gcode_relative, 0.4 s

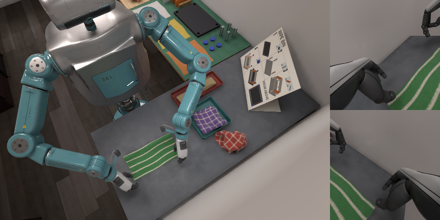R 550 -173 842, -3 28 -96, 99 12 1, 17, tips 15 24 124, 15 69 125, 7 43 74. L 559 76 836, -5 -21 -98, -97 24 0, 28, tips 15 -17 124, 15 -77 125, 7 -44 74. Base. Camera 719 -42 1781, -40 19 -90, 52 86 -5

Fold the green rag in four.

T1 G91 G1 X-20.9 Y-25.8 Z34.0 A3.9 B-1.2 C6.4 S16.9
T2 G91 G1 X-13.8 Y-19.7 Z8.4 A3.0 B-1.0 C-12.5 S38.4
T2 M100 (thumb) -0.1 4.7 0.0
T2 M100 (index) 0.1 -4.8 0.0
